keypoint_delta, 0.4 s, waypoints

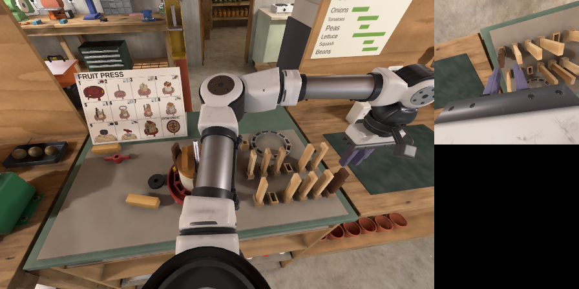R 369 395 319, -1 100 0, -99 -1 -13, 28. Base. Camera 1470, 0 72 70, 100 0 0

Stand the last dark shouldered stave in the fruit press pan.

R514546504503499501503501500 B500500500
